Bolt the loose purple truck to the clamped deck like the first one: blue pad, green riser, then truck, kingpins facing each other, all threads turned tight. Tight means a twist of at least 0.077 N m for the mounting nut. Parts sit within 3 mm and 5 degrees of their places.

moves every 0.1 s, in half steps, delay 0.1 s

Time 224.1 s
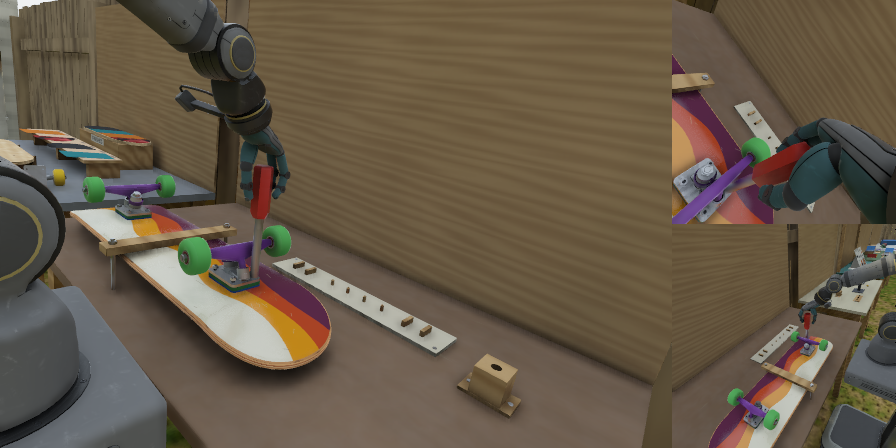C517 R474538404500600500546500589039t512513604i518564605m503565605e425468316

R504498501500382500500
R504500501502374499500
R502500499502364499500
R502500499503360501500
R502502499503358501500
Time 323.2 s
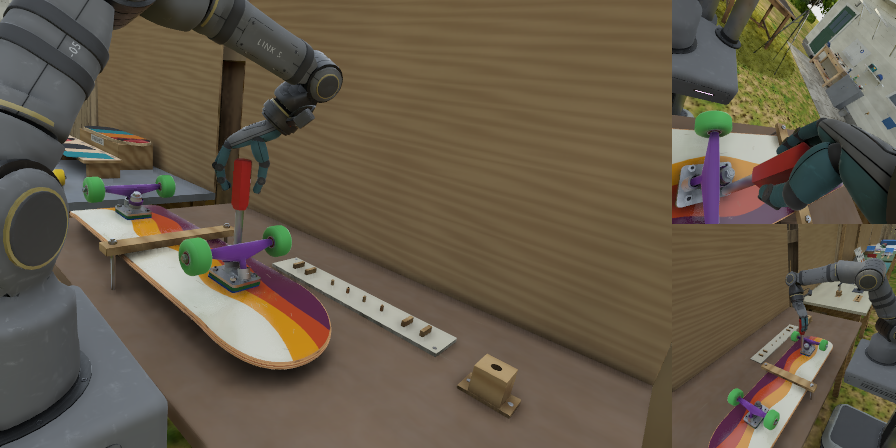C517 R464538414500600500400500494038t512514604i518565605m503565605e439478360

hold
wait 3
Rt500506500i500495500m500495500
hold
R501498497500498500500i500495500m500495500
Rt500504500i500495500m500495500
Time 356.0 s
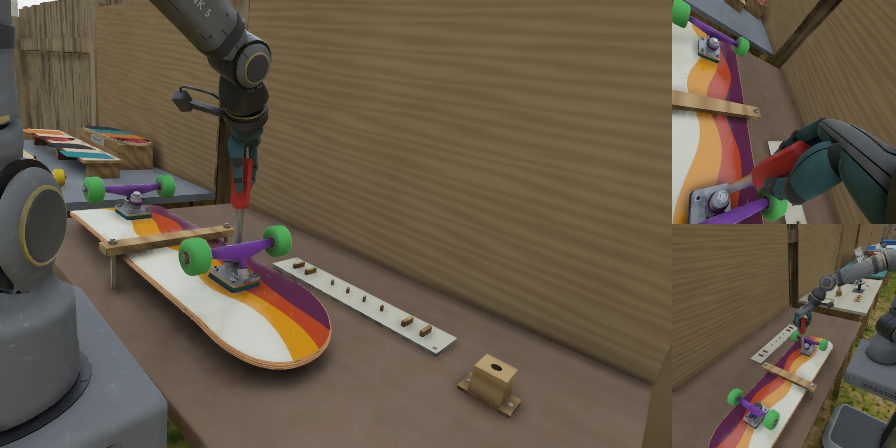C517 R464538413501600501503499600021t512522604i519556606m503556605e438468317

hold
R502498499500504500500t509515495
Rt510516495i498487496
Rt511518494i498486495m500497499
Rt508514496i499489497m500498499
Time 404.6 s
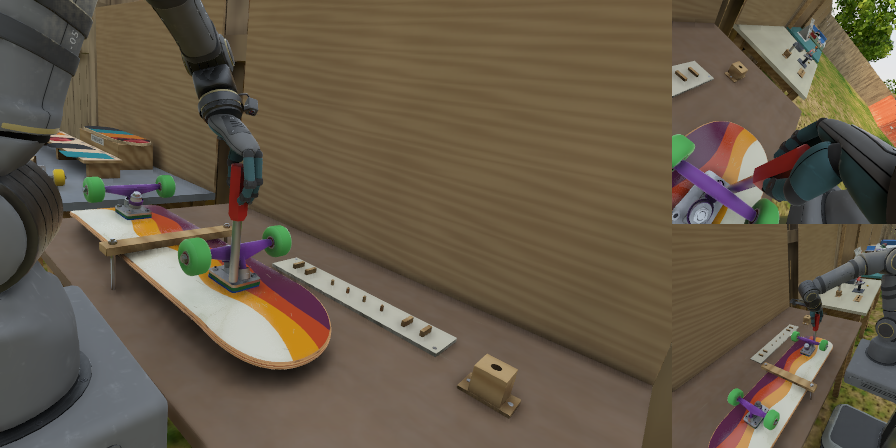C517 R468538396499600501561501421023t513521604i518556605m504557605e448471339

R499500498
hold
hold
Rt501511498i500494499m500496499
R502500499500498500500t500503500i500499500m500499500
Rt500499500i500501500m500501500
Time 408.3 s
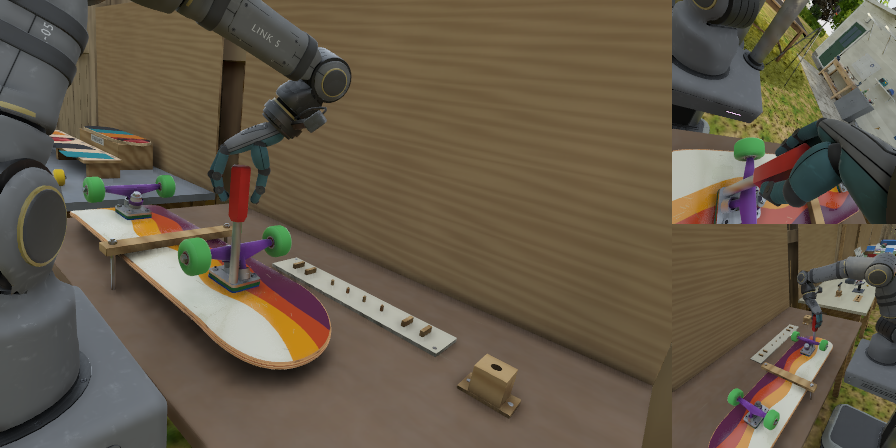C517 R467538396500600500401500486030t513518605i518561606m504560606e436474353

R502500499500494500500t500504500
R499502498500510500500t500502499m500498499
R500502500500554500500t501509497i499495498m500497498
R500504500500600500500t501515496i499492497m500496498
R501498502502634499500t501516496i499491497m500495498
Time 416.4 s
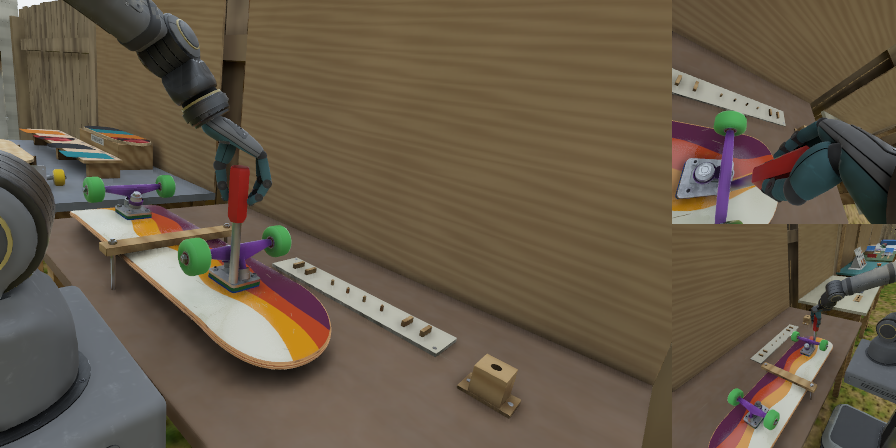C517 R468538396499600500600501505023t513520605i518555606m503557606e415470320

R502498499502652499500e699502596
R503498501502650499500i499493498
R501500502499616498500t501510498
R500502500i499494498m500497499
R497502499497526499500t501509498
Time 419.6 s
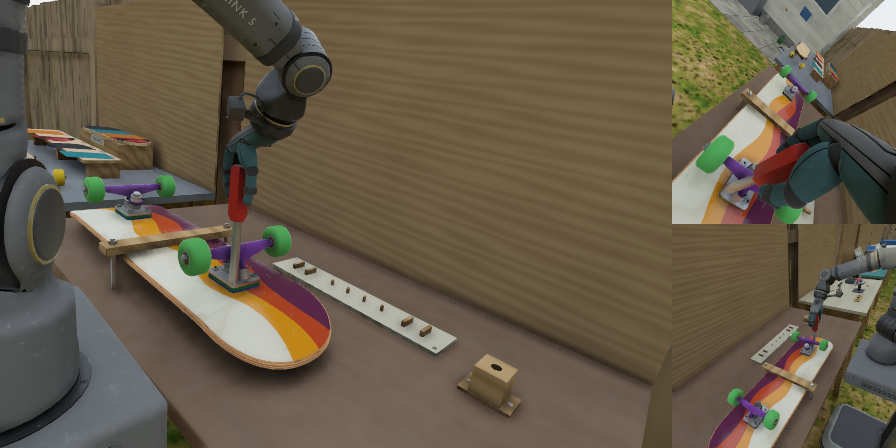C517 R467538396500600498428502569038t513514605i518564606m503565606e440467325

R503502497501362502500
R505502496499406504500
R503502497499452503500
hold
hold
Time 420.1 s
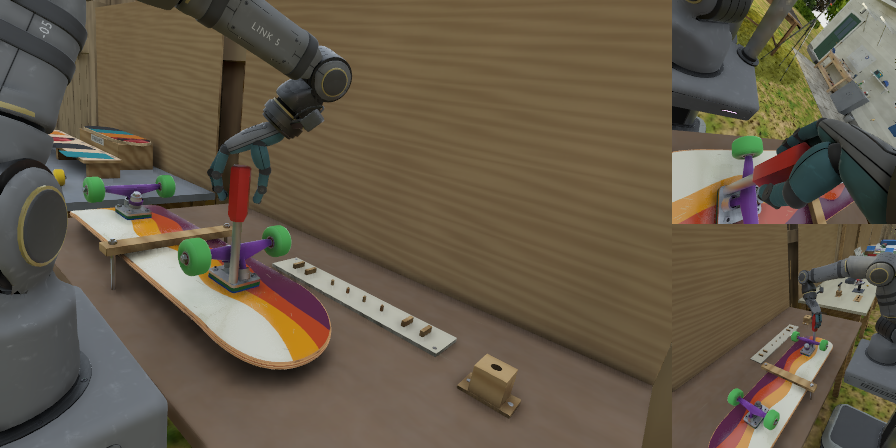C517 R468538397501600500400500492038t513514605i518564606m503565606e436474352

hold
Rt500501500i500498500m500498500
Rt500505500i500494500m500494500
R502498499501502502500i500494500
Rt500505500i500493500m500494500
R502498499501504502500t500505500m500495500
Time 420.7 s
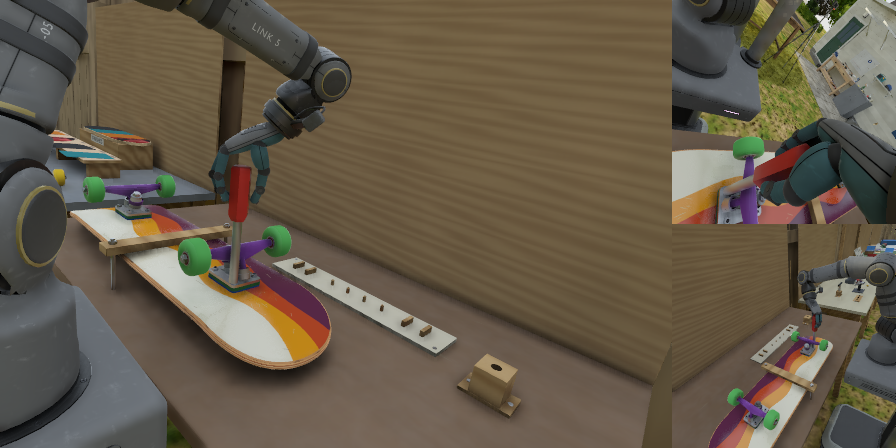C517 R468538396500600500400500491029t513518605i518559606m503560606e436474352

Rt500505500
R502500499500512500500t501510497i500492497m500497498e495498498
R500502500500550500500t502520494i500486495m501494497
R498504501500596500500t502520493
R500498500502628499500i499487496
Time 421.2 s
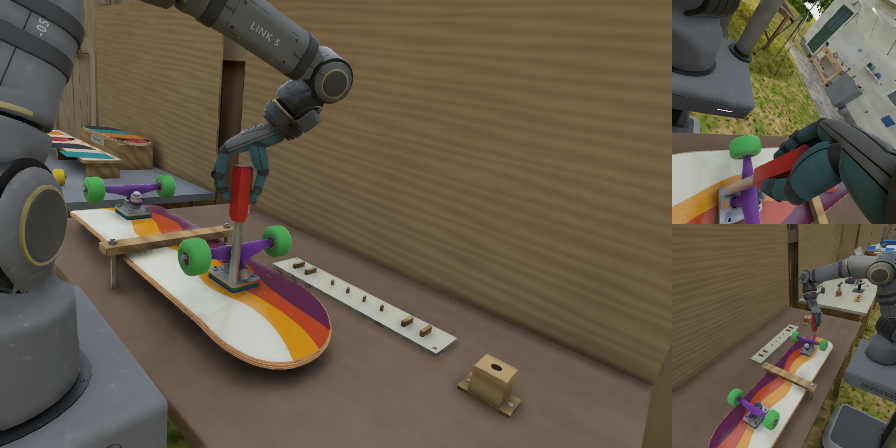C517 R467538397500600500400500507023t513521604i518555605m504557605e436473351

R502496499500640500500t502520494i499486496m500493498
R503496501501642502500t503521493i499485495
R504496501501644502500i499486495
R504498501502646499500t503519494i499488496m500494498
R504500501503646497500t503517495i499489496m500495498
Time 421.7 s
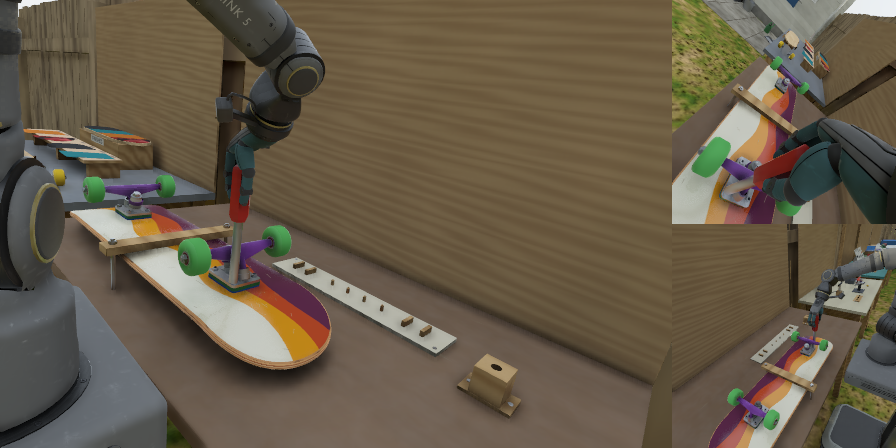C517 R467538396499600499454501589022t512521604i518555605m504557605e442468316

R503502501503642497500t503516496i499489497
R504502501504636499500t502515496i499490497
R504502501502634499500m500496499
R503500501500634500500
R501500502500638500500
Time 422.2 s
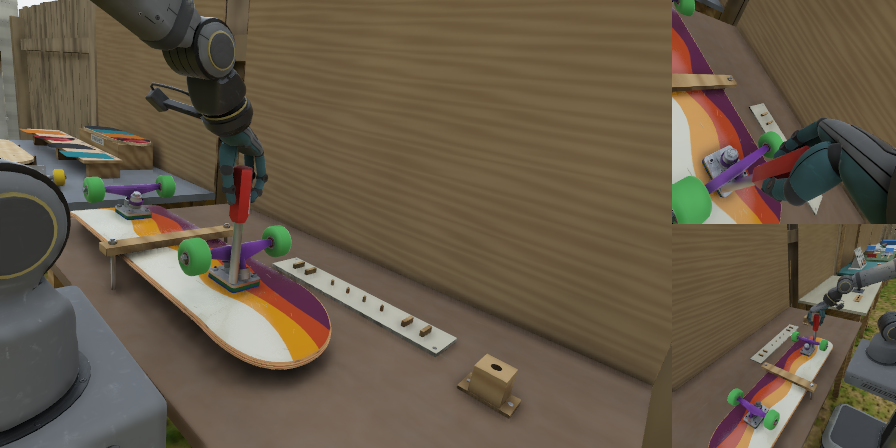C517 R468538396500600500552500586023t513521604i518556605m504557605e425470304

R501498502500642500500t502517495i499489496m500495498
R501496502502646499500
R503494503502646499500
R503498501501640497500t503520494i500486496m500494498
R504500501502630499500t503521494
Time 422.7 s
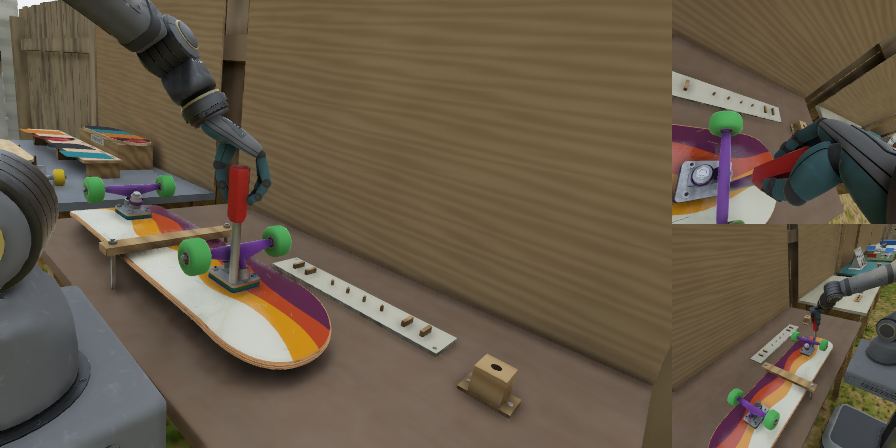C517 R468538396500600499600500498023t513521604i517556605m503557605e414470321

R504498499502626499500t503521493e691500575
R502498499502632499500t503520494
R500500500499618498500t502519494i499487496
R500502500497578497500t502517495
R499502498497536499500t502516495i499488496m500495498
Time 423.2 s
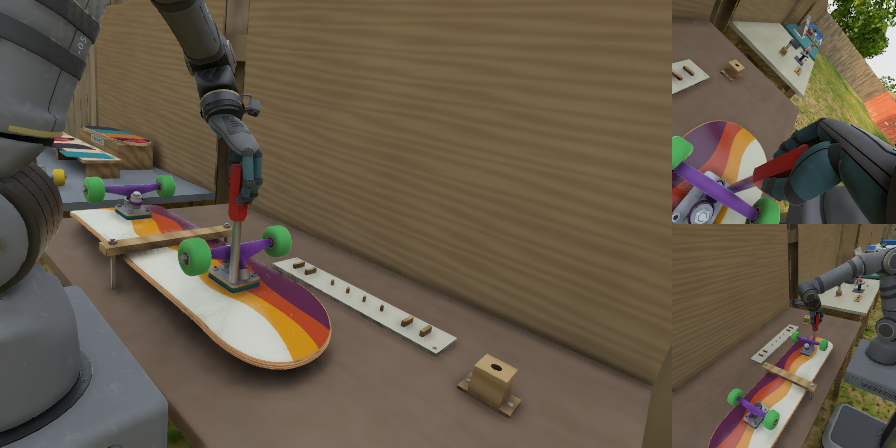C517 R468538397500600501559501420022t513521604i518556605m503557605e448471339

Rt502515496i499489497
R499502498498502501500
hold
hold
R502500499t502513497i500491498m500496499
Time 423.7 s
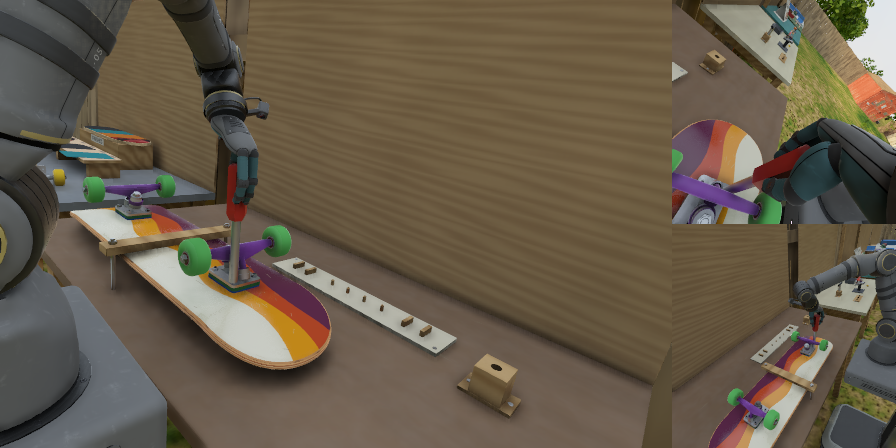C517 R467538397500600499552499415023t513521604i517556605m503557605e452472342

Rt501505499i500497499m500499499
Rt500499500i500501500m500501500
R502502499500490500500t500499500i500501500m500501500
R504502499502450499500t500498500i500502500m500502500
R506500498503406501500t500498500i500502500m500502500
R503494497500378500500t500495500i500506500m500505500
R501490497497370499500t500495500i500506500m500506500e300488417
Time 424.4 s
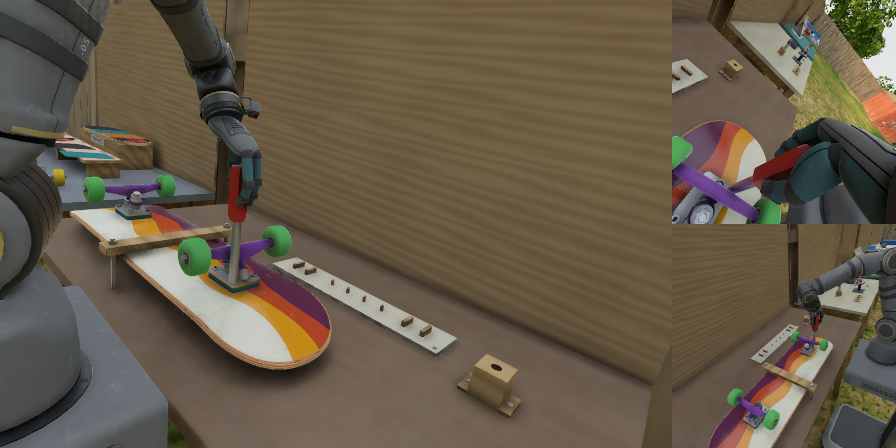C517 R468538397500600501570501429028t513518604i518559605m503559605e446470338

R500492500497366499500i500505500e315510414
R501496502500360500500
R503500501502354499500
R504502501502352499500
R504504501502354499500
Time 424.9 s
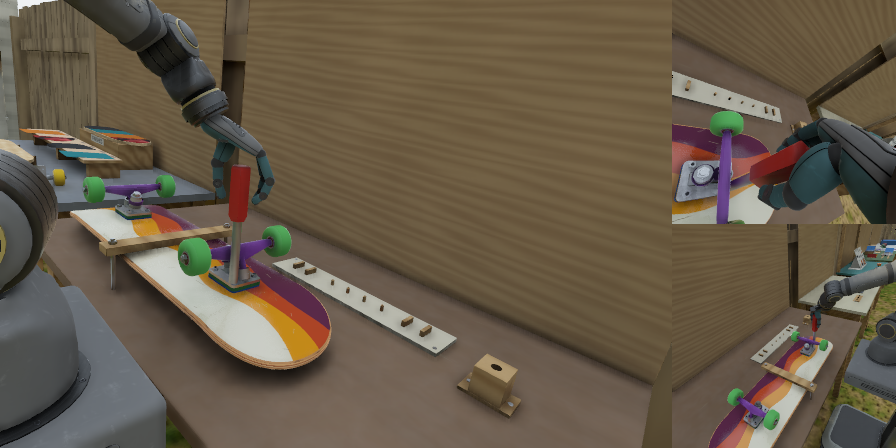C517 R467538396499600499598501521039t512513604i518565606m503565605e413470319

R504502501502360499500
R504502501502364499500
R505500502502368499500
R505496502500364500500
R505494502500360500500
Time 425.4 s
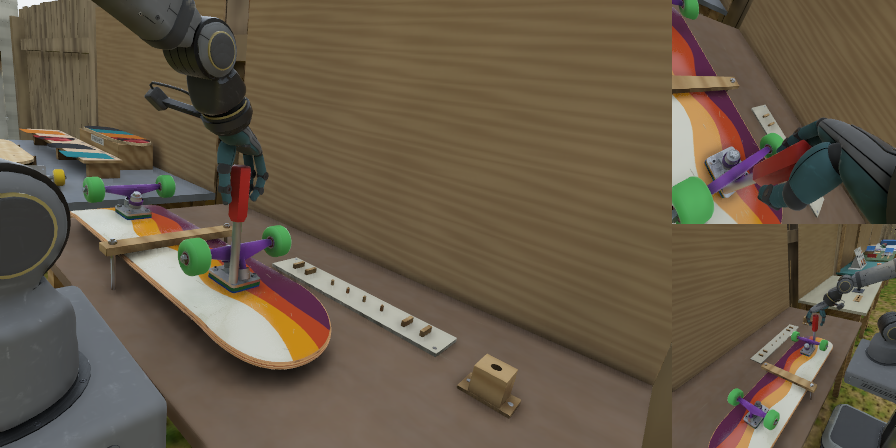C517 R467538396500600500533500595039t512513604i518565606m503565605e428470304

R503494503502354499500
R503498503502352499500
R501500502502356499500
R500502500502362499500
R499502498504364499500
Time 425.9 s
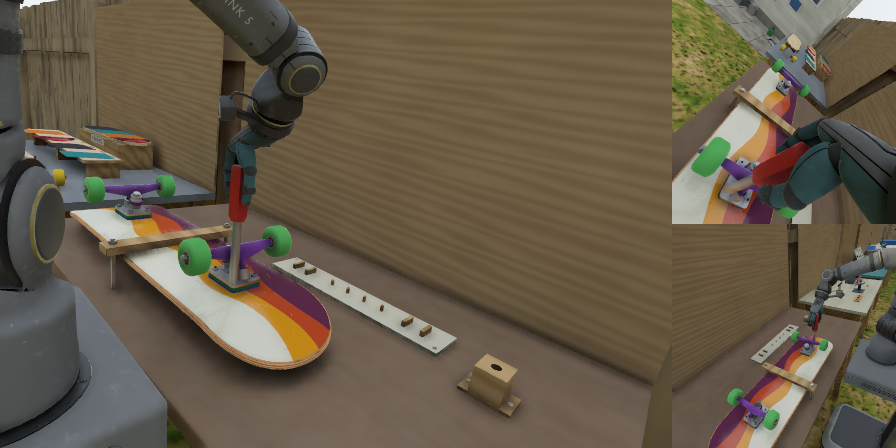C517 R467538397500600499434501575039t512513604i518565606m503565605e441468321

R501502497503360501500
R503504497499378504500
R505504496498422505500
R503502497499464503500
hold
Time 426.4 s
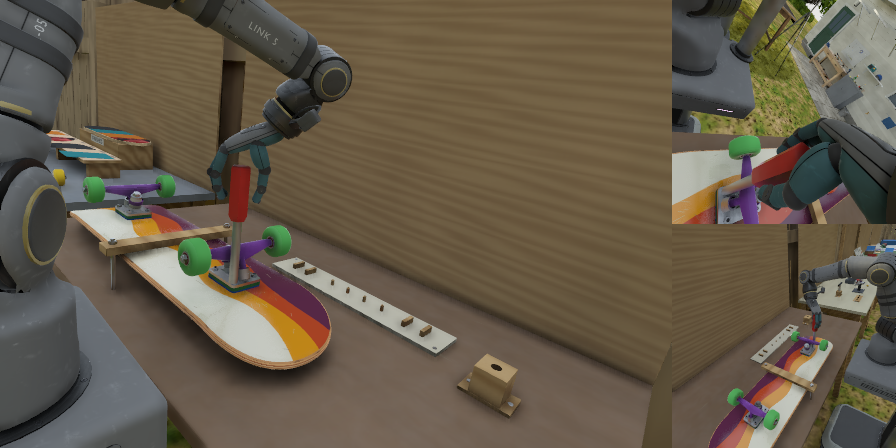C517 R467538397500600500400500495039t512513604i518565606m503565605e435474353

hold
hold
R502500499500498500500t500503500i500497500m500498500
R502500499500494500500t500508500i500492500m500492500
R502500499500490500500t500510500i500494500m500490500
R503498501500490500500t500504500i500494500m500495500
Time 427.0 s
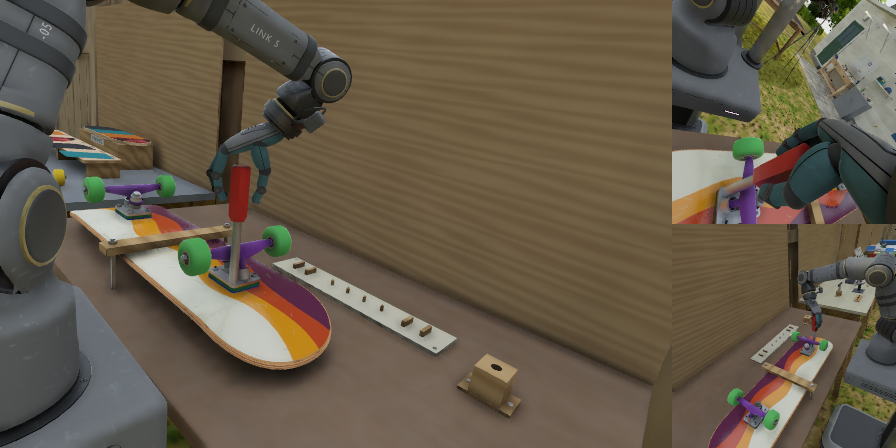C517 R467538396500600500401500489033t513516604i518562606m503562605e435474354

R503498501500490500500t500499500i500497500m501500500e506500500
R502498499500492500500t501509498i500493498m501497499e508498497
R502496499500498500500t502522493i500487495m500493497e507496491
R502494499500510500500t503529489i499483493m500490496e502496489
R502494499500532500500i499483494
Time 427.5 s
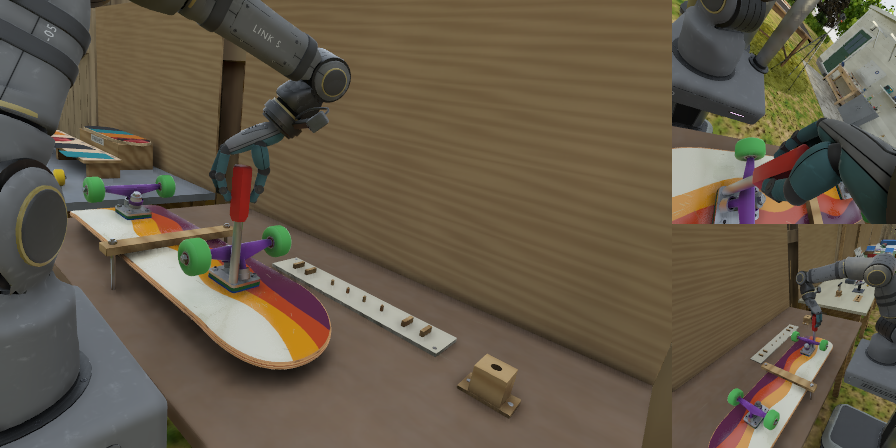C517 R468538397500600500402500482023t513521604i518556605m504557605e436474354

R502496499500552500500i499482494m500490497
R501498497500566500500
R501498497500570500500
R502498499500570500500
R502498499500570500500t503524491i499484494
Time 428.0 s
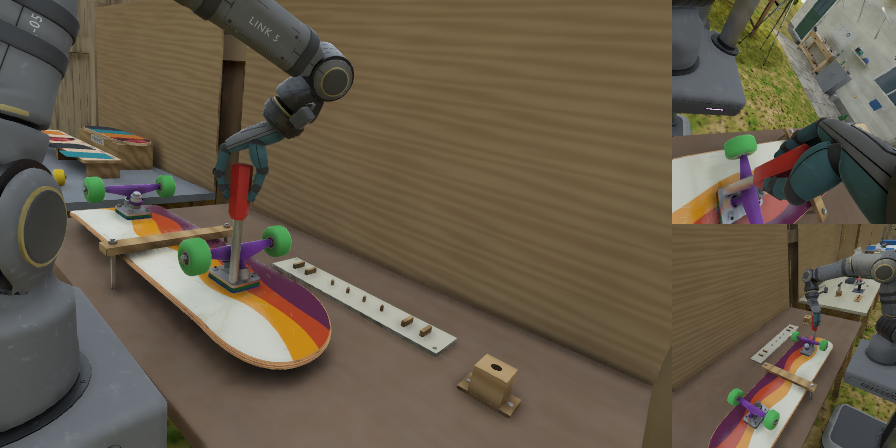C517 R467538397500600500402500517022t512522604i518556605m503557605e436471346

R502498499500570500500t503523492i499484495m501491497
R502498499500572500500t503522492i500485495
R502498499500572500500
R502500499500572500500t504522493i500486496
R502498499502570499500t505521493i499487496m500491497
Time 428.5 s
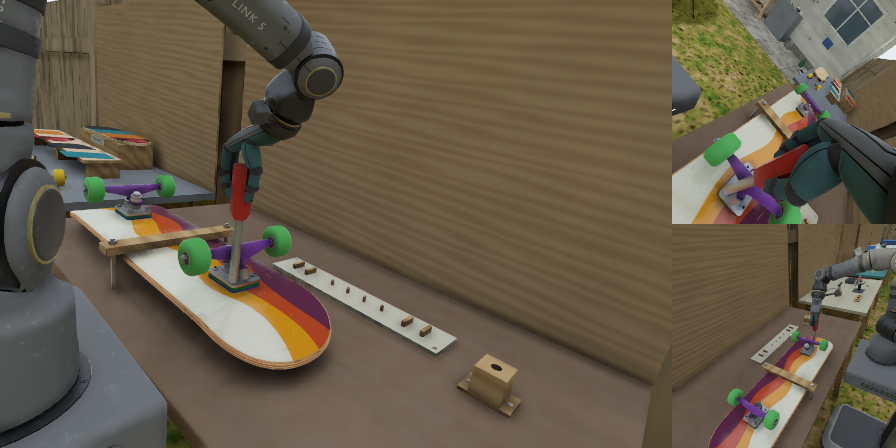C517 R468538397500600499423500564022t511522604i518555605m503558605e439468328

R502498499502566499500i499488496
R503498501502548499500t507520494m501492497
Rt508519494i498489496
hold
Ri498490497
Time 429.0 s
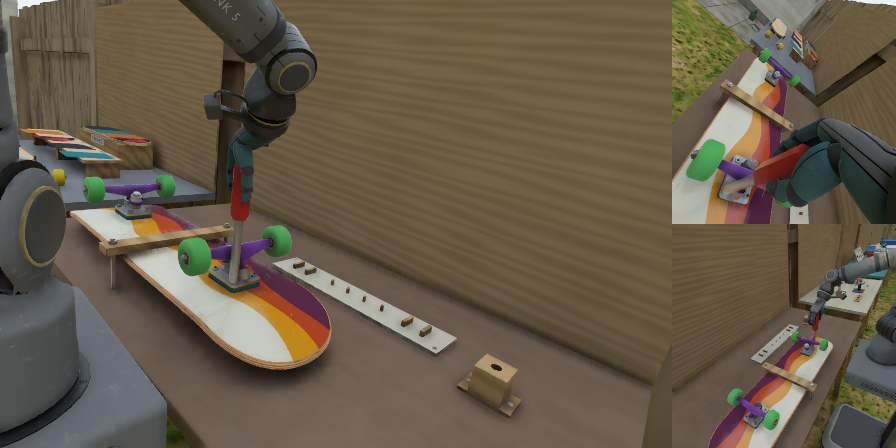C517 R468538396500600500455500589021t509522604i519555605m504557605e441469312

Rt509519495
hold
Rt505510498i499494499m500496499
R500500500t499500500i500499500m499500500
R500502500t499499500i500501500m500501500
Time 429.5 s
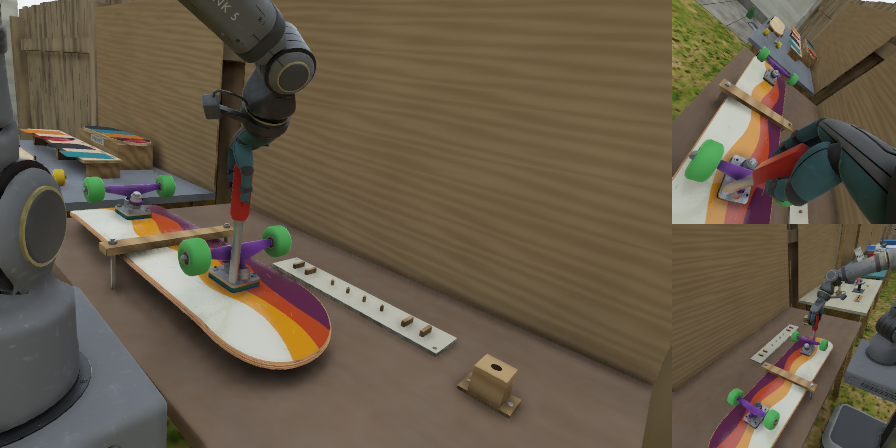C517 R468537397500600500456500590022t510521604i519555605m504557605e441469311

R502504499500500500500t500499500i500501500m500502500
R502504499498476501500t501499500i500502500m501503500
R502504499498434501500t501498500i500503500m500503500
R501502502500420500500t502492500i500508500m500506500
R501498504502442499500t503494500i499507500
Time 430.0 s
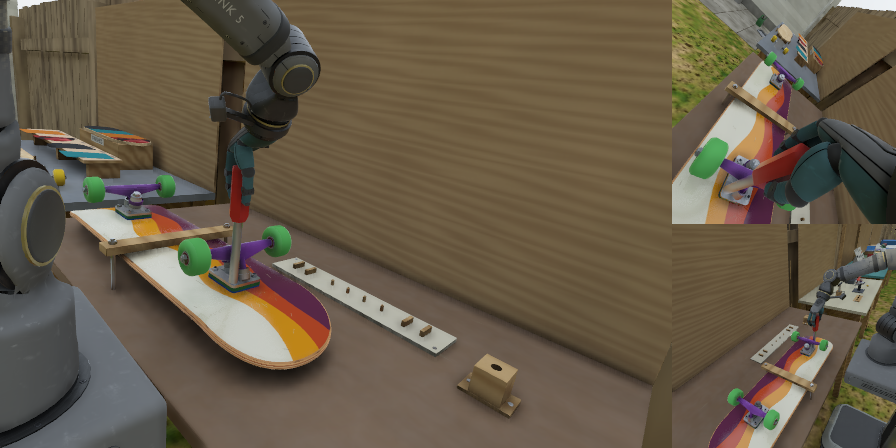C517 R467538396500600499445500583028t509519604i519558605m504561605e441468316

R501498502m500503500
R501498497500492500500t502499500
Rt501500500
hold
hold
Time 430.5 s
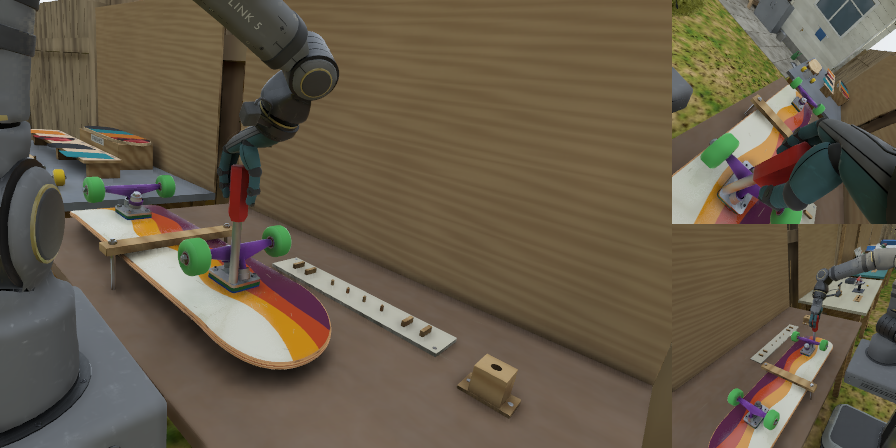C517 R467538396500600500425500566039t512513604i518565605m504565606e440468326

hold
hold
Rt501502500i500497500m500497500
Rt501507501i501497501m499497501
Ri501497501m499497501
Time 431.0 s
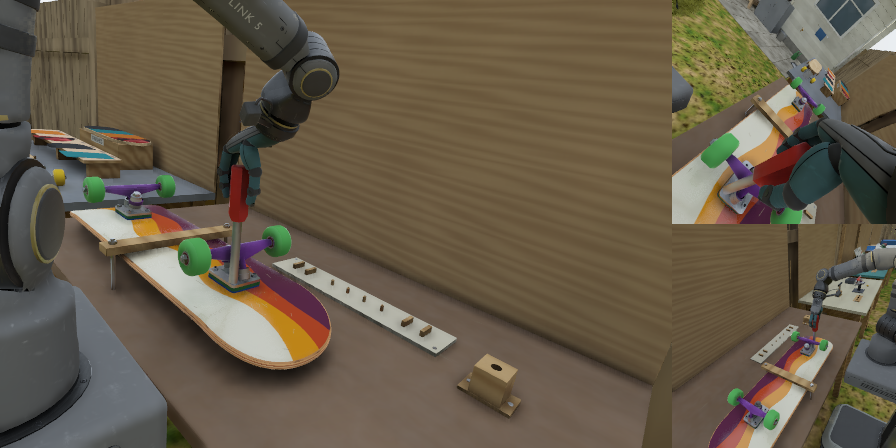C517 R467538396500600500425500566038t512514604i518564605m504564606e440468326

Rt501507501i500497501m500497501
Rt501509499i500496500m500496500
Rt501509499i500495500m500495500
Rt501509499i500495500m500495500
Rt501511498i499495500
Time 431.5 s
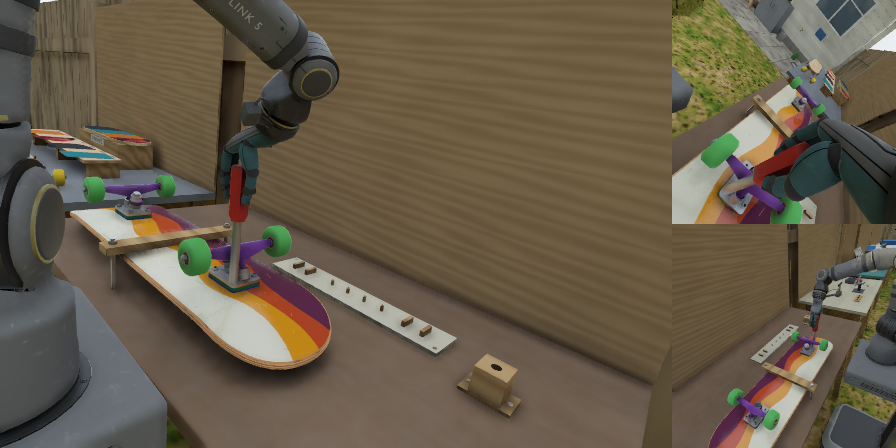C517 R467538396500600500425500566025t514523605i519560607m503560607e440468326

Ri499494499m500494499
Rt500511498
Rt499512498
hold
Rt499512498
hold
R503496501
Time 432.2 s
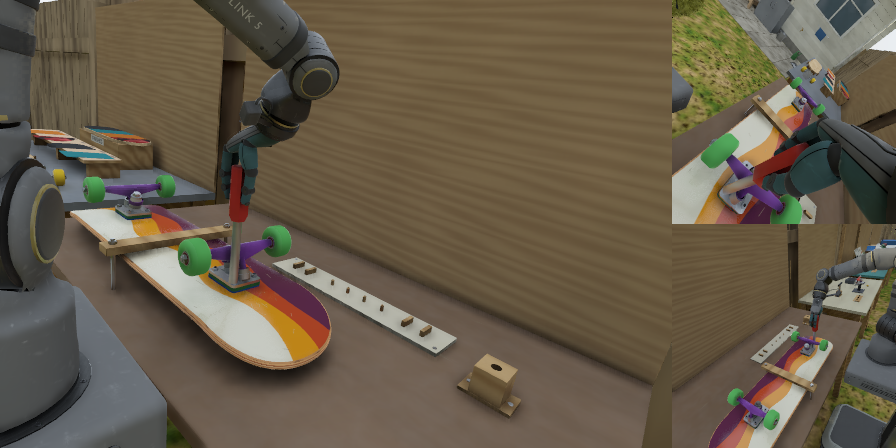C517 R467538396500600500425500566023t513524606i518560607m503559608e440468326

R503486501
R503470501
R502454499
R500436500e512500468
R497422503501502502500
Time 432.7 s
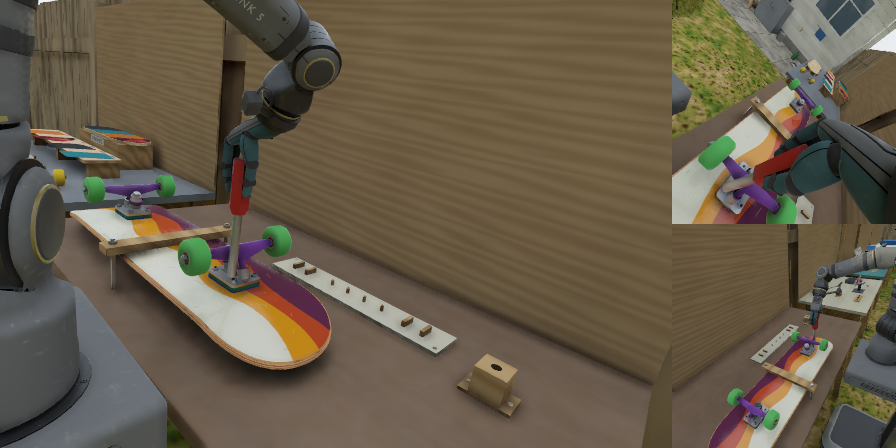C517 R468534397500600500425500566023t513524606i518560607m503560608e440468324

R484424516501508502500
R463444534501516502500
R448468546500520500500
R450486545500520500500
R465496533500514500500
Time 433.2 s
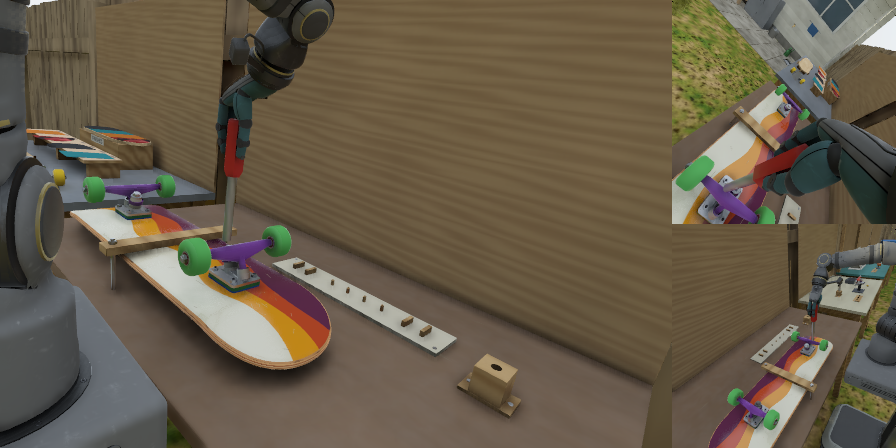C517 R462521401500600500430500571023t513524606i518560607m503560608e442468319

R481500519501508502500
hold
hold
hold
hold
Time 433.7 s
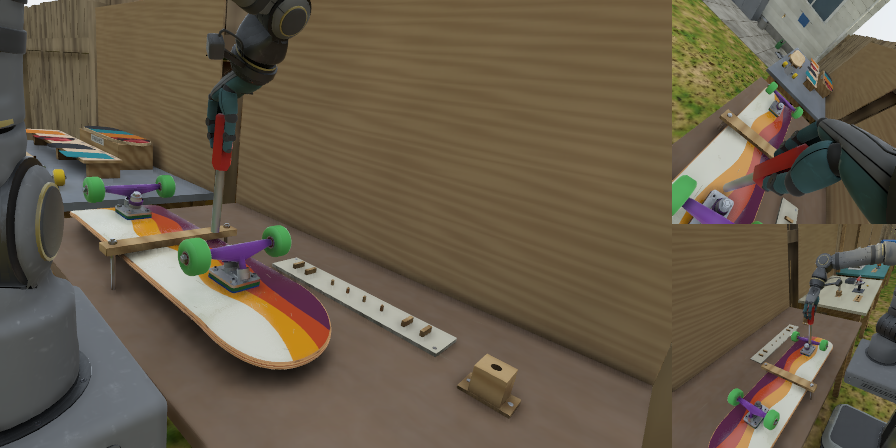C517 R458521405499600500435500576023t513524606i518560607m503560608e441468319

R501520497501500496500
R499542498499502492500
R499564498
R499570498
R500562500499500498500
R502548499
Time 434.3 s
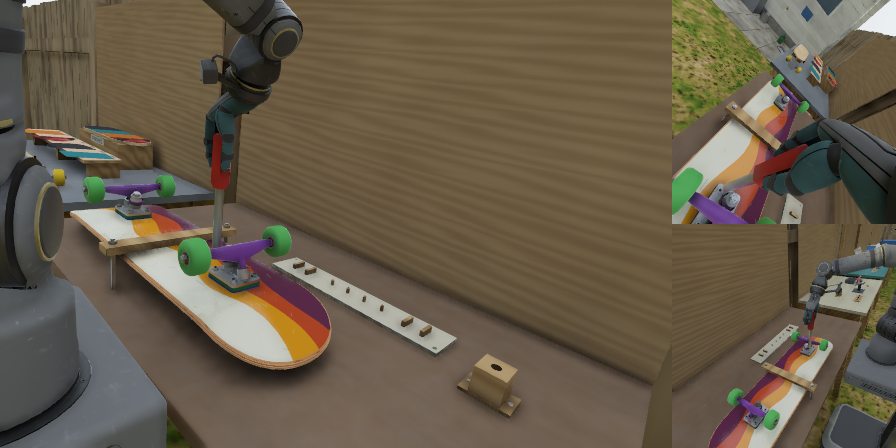C517 R457530405503600500435502576023t513524606i518560607m503560608e441468319

R502526499
R502512499
hold
hold
hold
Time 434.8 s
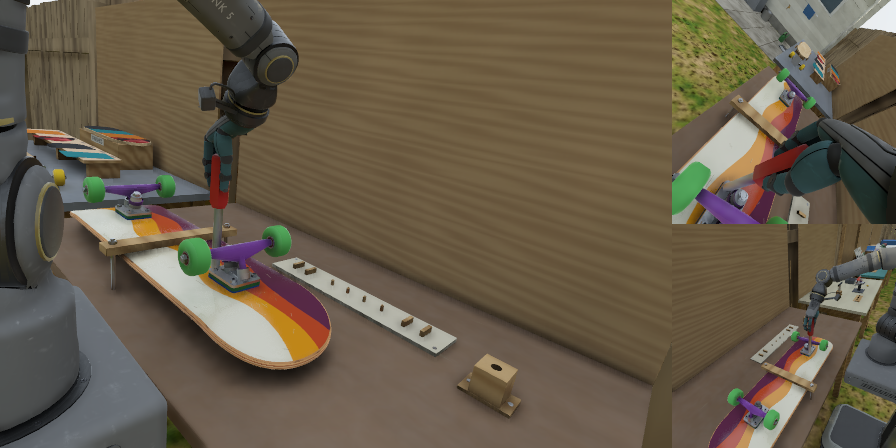C517 R457536405503600499435503576023t513524606i518560607m503560608e441468320

R502498499
hold
hold
R501498502
hold
hold
R502498499
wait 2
R503500501
R503502501
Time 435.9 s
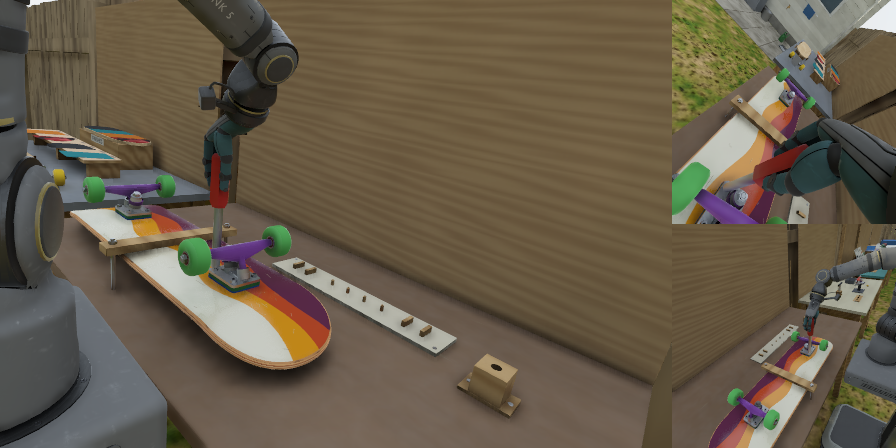C517 R457536405503600499435503576023t513524606i518560607m503560608e441468320

hold
R502502499
R502504499500506500500
R502504499500514500500
R500504500500522500500
